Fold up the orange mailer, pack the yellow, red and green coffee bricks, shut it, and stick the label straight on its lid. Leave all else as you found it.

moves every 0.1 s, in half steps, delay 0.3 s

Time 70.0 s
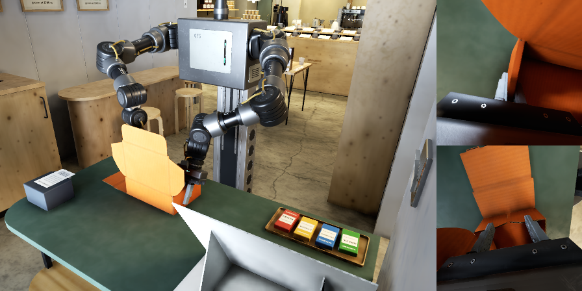C524 R428650519501600500554500584065e397551562 L474663482476590464416500555009e543573483

R500464500 L500512500500500500508
R500468500 L500514500
R500482498
hold
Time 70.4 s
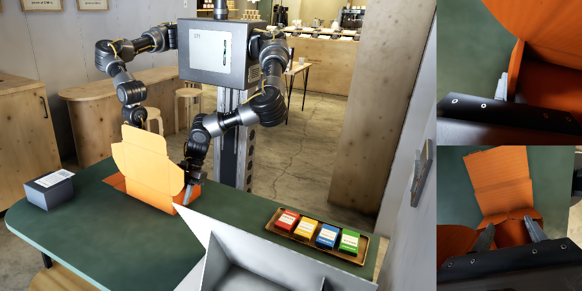C524 R428646519501600500554500584064e396549562 L474663481476590464416500555009e543572483

hold
hold
hold
L500520500500500502509
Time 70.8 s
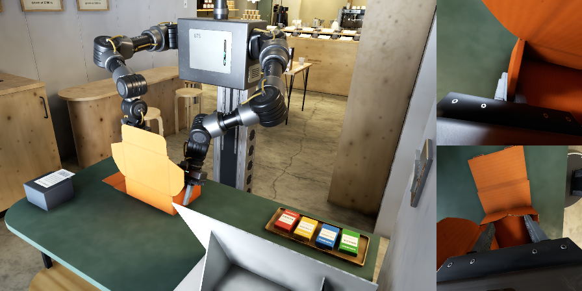C524 R428642519500600500554500584064e395546562 L474663481476590464416500555009e543573483

L500528500
L500534498
R499502498 L499536498
L497502495500500500500
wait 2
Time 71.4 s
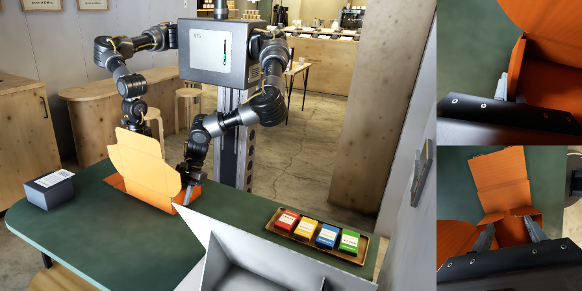C524 R428642520500600500554500584064e395546562 L474664482477591466417499555010e543573483

hold
hold
R476498515497478505460 L500502500498500501490
R450496527491456510460
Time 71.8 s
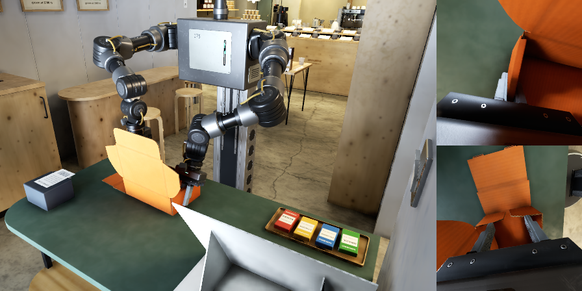C524 R428642519500600500554500584064e395546562 L474664481478592467417500555009e542572483

R438496537489446512460
R440494537489446512460
R440494535491446512460
R446494530491450512500
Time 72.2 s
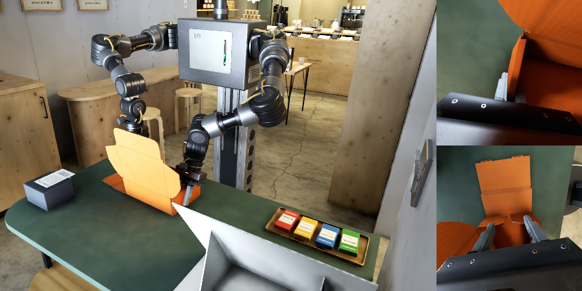C524 R423642522497600497540504592054e391544565 L474664481478592467416500555009e542572483

R466498521494468507500e471484528
R488500509497488503500
hold
hold
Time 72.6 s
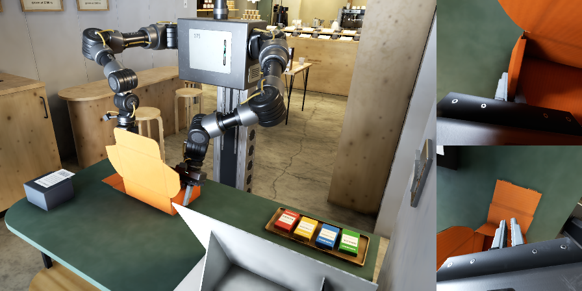C524 R411640529491599487502513599003e380540574 L474664481478592467416500555008e542572483

R500500498
hold
hold
hold
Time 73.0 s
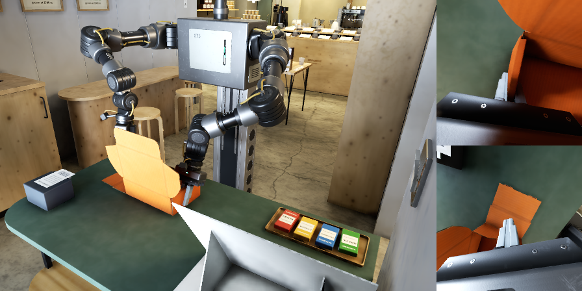C524 R410640531490598485496514599000e379538575 L474664481478592467416500555008e542572483

hold
hold
hold
R500498500
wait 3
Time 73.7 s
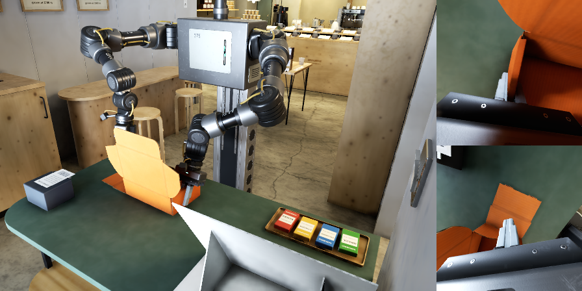C524 R410640531490598485496514599000e379538575 L474664481478592467416500555008e542572483

R482520506506472499500
R464540514511446498500
R454548520513434497500
R452546520511434496500
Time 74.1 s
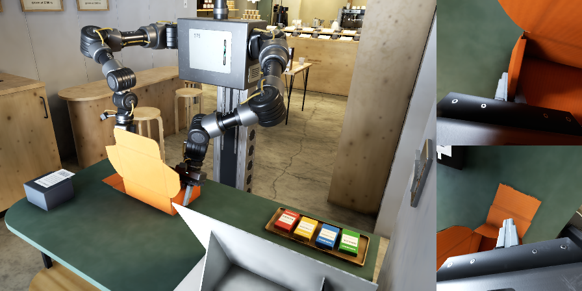C524 R409640531491599486494514599000e379538575 L474664481478592467416500555008e542572483

R455546518511432498500e485530519
R457544519513434499500e490538516
R459546517513440499500e495542513
R466548515509450498500e501540506
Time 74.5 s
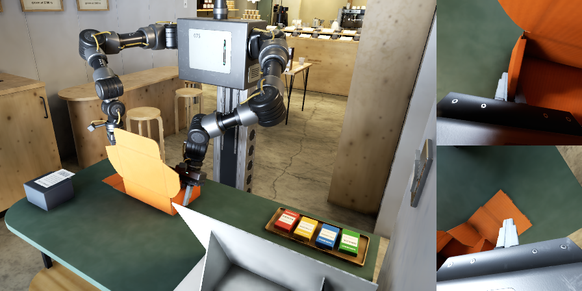C524 R400650535498600492450506586000e375542580 L474664481478592467417500555008e542572483

R479554510504466499500e505546503
R491552504502482500500e511544498
R498542501502492500500e511534498
R502526499
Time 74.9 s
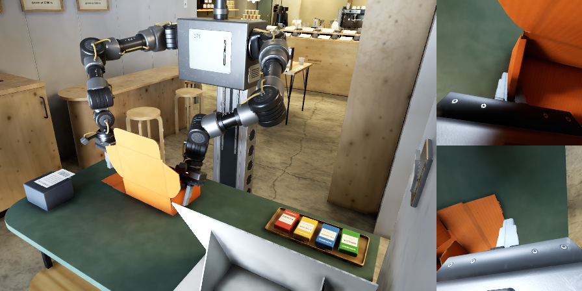C524 R392660538501600499420501559000e374550582 L474664481478592467416500555008e542572483

R510512494
R500504500500500500510 L500500500500500500500
R500504500500500500505
R500500500
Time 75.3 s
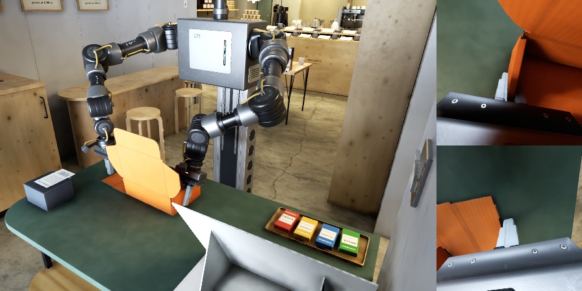C524 R391667538501600500416500555000e376557582 L474664481478592467416500555008e542572483

hold
hold
R500502498
R503504497
R508504492500500502500
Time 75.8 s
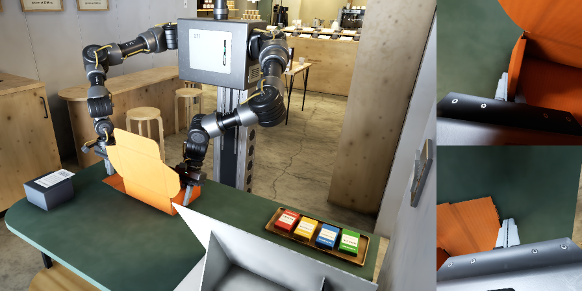C524 R391667538501600501416500555000e376557582 L474664481478592467416500555008e542572483

R513504489
R515504487
R517504490
R514504491
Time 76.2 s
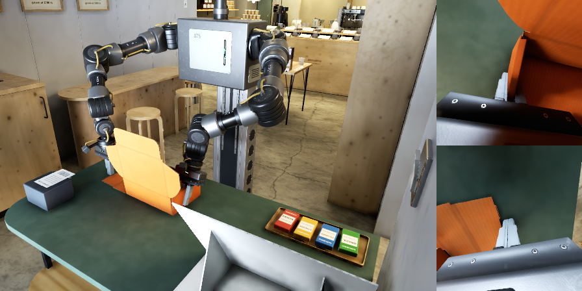C524 R392667538500600500416500555000e376557581 L474664482478592467416500555008e542572483

R510502494499500496500
R510496494494500488500
R509486496488500481500
R509476498480500471500
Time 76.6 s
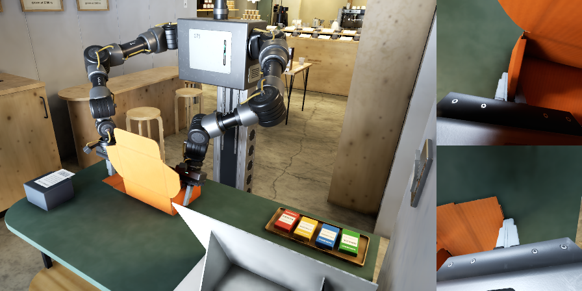C524 R393667537499600501417499555000e378558580 L474664481478592467417500555008e542572483

R509470496474500461500
R512466494467500449500
R514462491461500440500
R517460488459500437500
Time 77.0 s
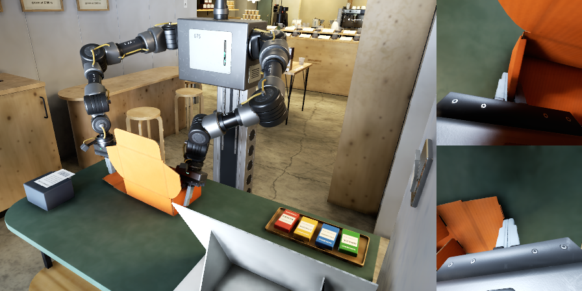C524 R394664536514599491418517555000e372557587 L475664481478592467417500555008e543572483

R522458487461500440500
R529446482469500456500
R536436476482500473500
R548432468491502488500
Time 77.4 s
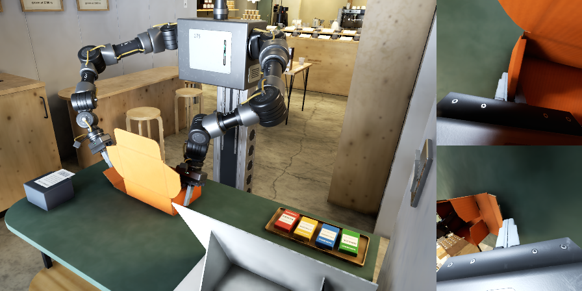C524 R396656534551579467434561544000e362561607 L475664481478592467416500555008e543572483

R555440466495506497500e495480495
R562448461493510503500
R568456456490514506500
R570468455489516510500
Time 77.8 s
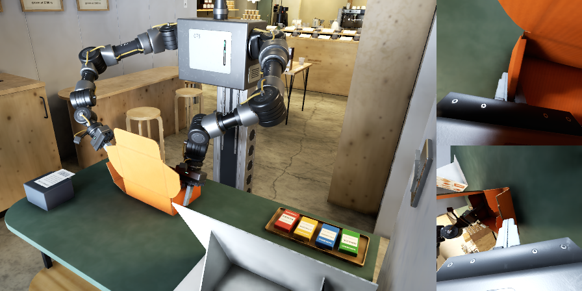C524 R404643529563565457446576536000e360563614 L474664481478592467416500555008e543572483

R571480453491516514500
R573494451492514517500
R565502458494512515500
R514494493503502505500
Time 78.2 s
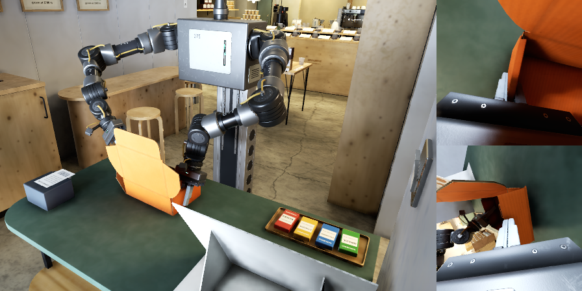C524 R418635520554565447446576536000e361562612 L474664481478592467417500555008e542572483

R458482529509492496500
R423480550512486493500e469454546
R418488553510486492500e473460545
R421504549510488494500
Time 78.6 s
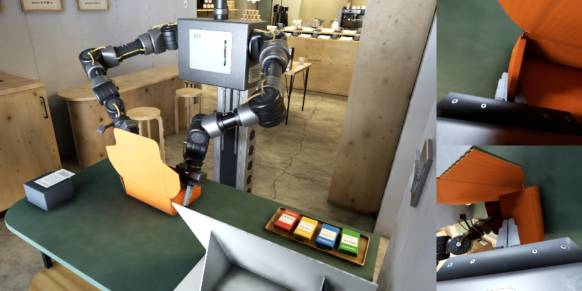C524 R426633515547568444442572539000e364564604 L474664481478592467417500555008e542572483

R425520548511488496500
R429534547511488496500
R432538546511488496500
R458526529
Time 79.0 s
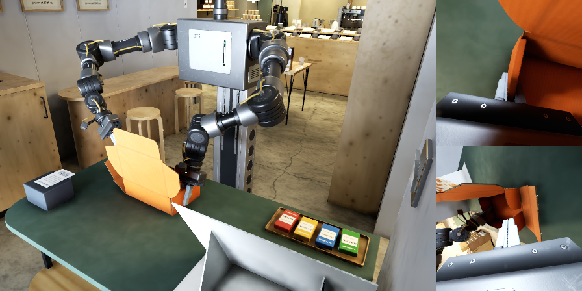C524 R409632526555569453442572538000e359556613 L474664482478592467416500555008e542573483

R484510509502498499500
R500502500
hold
hold
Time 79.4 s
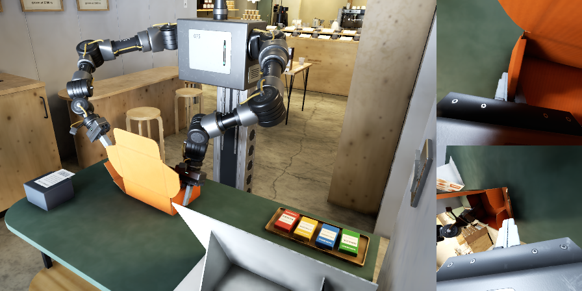C524 R398639533559571461441571539000e358556616 L474664481478592467416500555008e542572483

hold
R485528511502500500540
R471556520501500502540
R465568525501500502540
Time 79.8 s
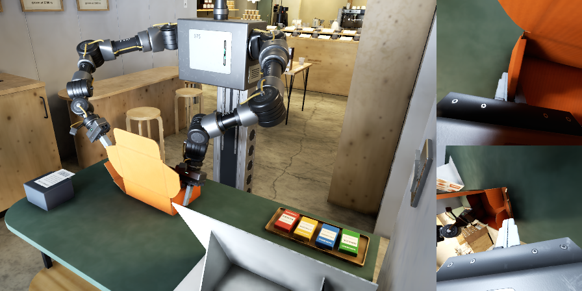C524 R398639533559571461441571539000e358556616 L474664481478592467416500555008e542573483

R471564520500500502540
R495552503498502500540
R526534484494504499531
R553516467492506498500
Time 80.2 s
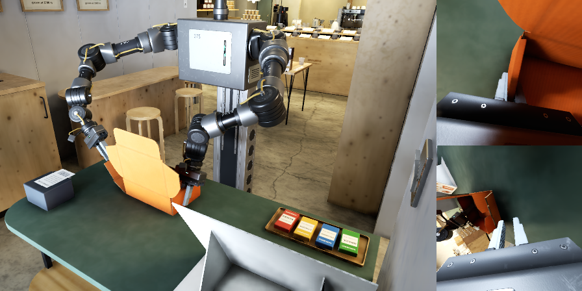C524 R393649537559572462440570540026e359561616 L474664481478592467416500555008e542572483

R567502458490508500500e511522488
R571480453485514503500e506514499
R575464452480520506500e502512509
R577466450477526511500
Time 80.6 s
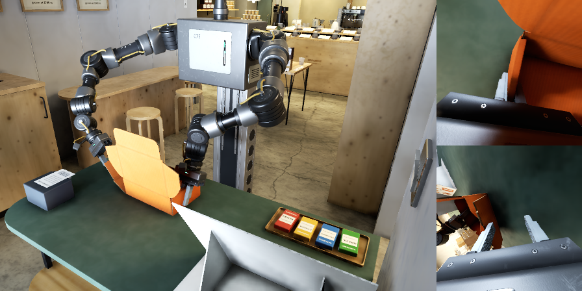C524 R399656533558569457442572538064e361568614 L474664481478592467416500555008e542573483

R577474450476530515500
R575488452480530516500
R572500455486524517500
R562506461502514527500
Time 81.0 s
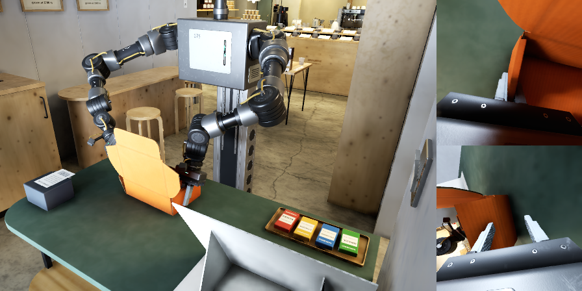C524 R415650522546565439444574537064e363571615 L474664481478592467417500555008e542572483

R551504467518504537500
R533506475528498548500
R514510485533498553500e559448370
R502512490535500553500e578448366
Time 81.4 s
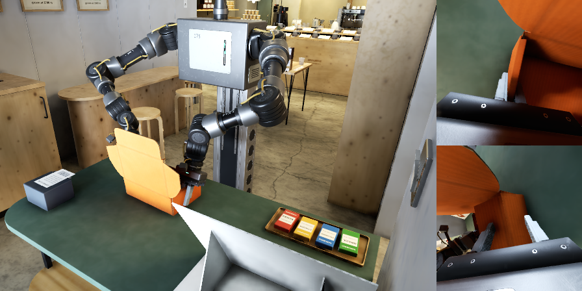C524 R428649514526568431438566542064e369579608 L475664481478592467417500555008e543572483

R496514493535500553500
R489518495533500551500
R484524500529500544500
R473538510520500527500
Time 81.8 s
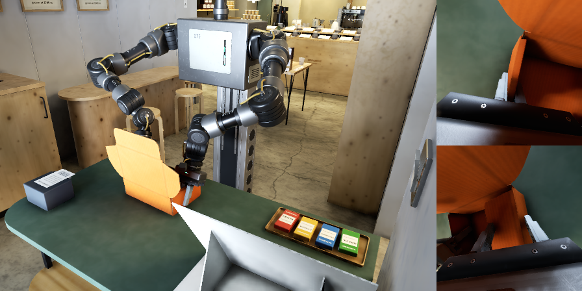C524 R432651510499586448420530552064e380570583 L474664481478592467416500555008e542572483

R467548517509502512500
R469548517
R483536510
R495520503501500502500
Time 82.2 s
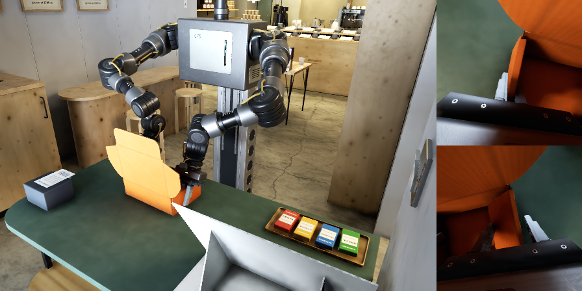C524 R429657511478590463416502554064e396568567 L474664481478592467416500555008e542572483

hold
hold
hold
hold
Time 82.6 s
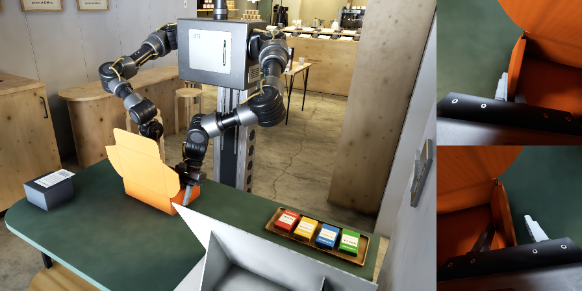C524 R426663513476590463416501555064e396572569 L474664482478592467416500555008e542572483

R498500501500500500460
R498500501500500500460
R498500501500500500460
R500500500502500500460
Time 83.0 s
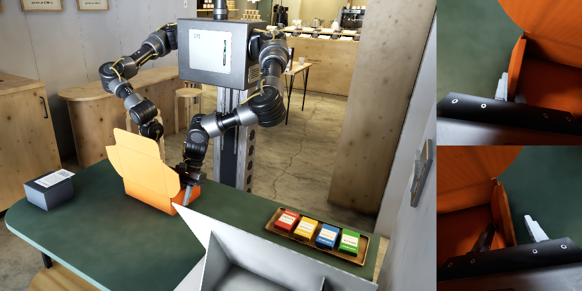C524 R426663513476590463416500555064e396572569 L474664482478592467417500555008e542572483

R498500500502500500460
R498500501500500502470
R495500503
hold
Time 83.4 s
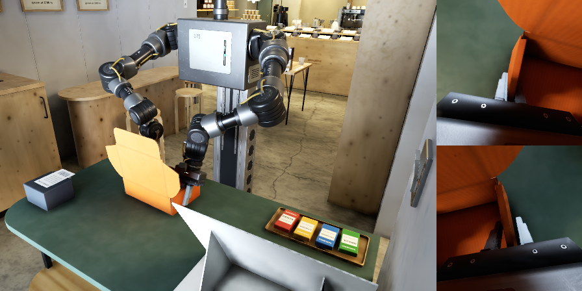C524 R426663513477590464416500555023e396572569 L474664482478592467417500555008e542572483

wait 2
R500504500500500500508
R500508500
R500510500
R500514500
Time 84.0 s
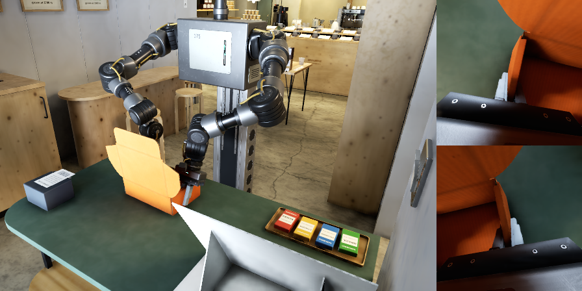C524 R426663513476590464417500555009e396572569 L474664481478592467416500555008e542572483

hold
R500512500500500502508
hold
R500512500
hold
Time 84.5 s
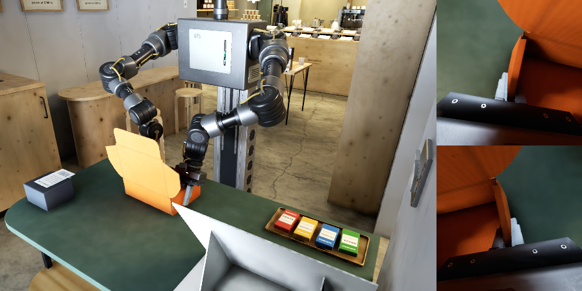C524 R426663513476590464416500555009e396572569 L474664482479592467416500555008e542573483

hold
R500514500498500501509
R500516500
R500516500
R500518500498500501500
hold
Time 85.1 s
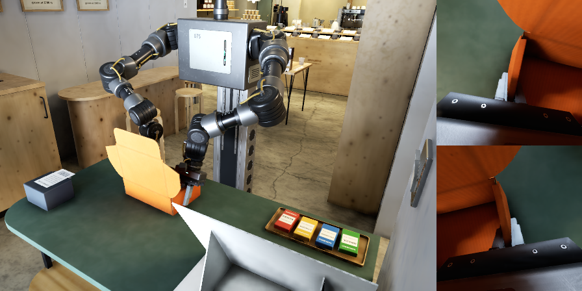C524 R426664513477591464416500555010e396572569 L474664482479592467416500555008e542573483

hold
hold
hold
hold
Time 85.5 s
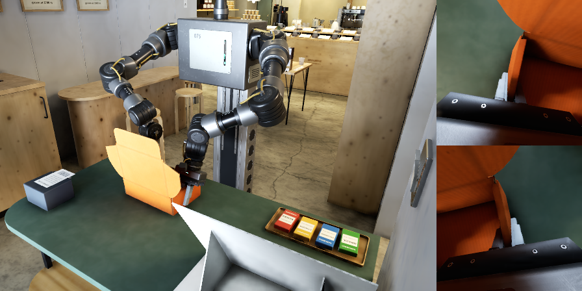C524 R426664513478591465416500555010e396572569 L474664482479592467416500555008e542573483

hold
hold
R498506500495500503536
R498498500
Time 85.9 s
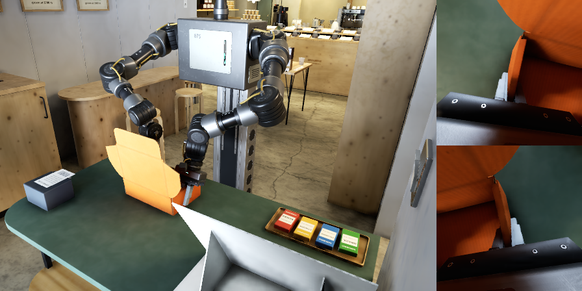C524 R426664513478591465416500555010e396572569 L474664482479592467416500555008e542573483

R499490498
R499486498
R500488500
hold
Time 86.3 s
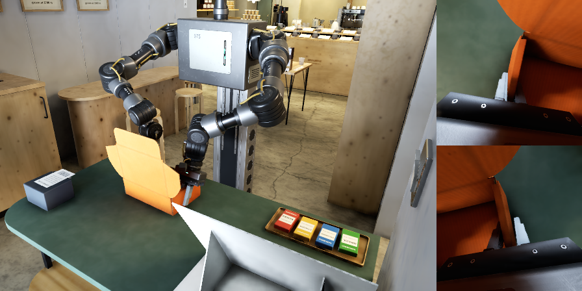C524 R426664513477591465417500555030e396572569 L474664481478592467416500555008e542573483

hold
hold
R500506500500500500460
R500510500500500500460
R500508500500500500460
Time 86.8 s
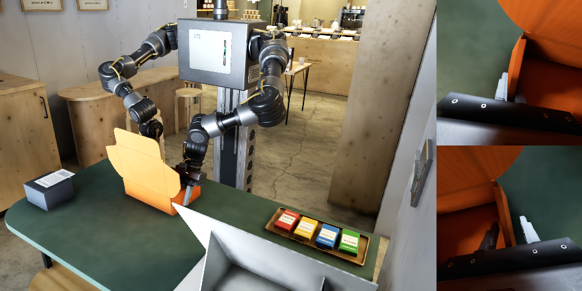C524 R426662513476590464416500555046e395571569 L474664481479592467416500555008e542572483

R500502500500500500467
hold
hold
hold
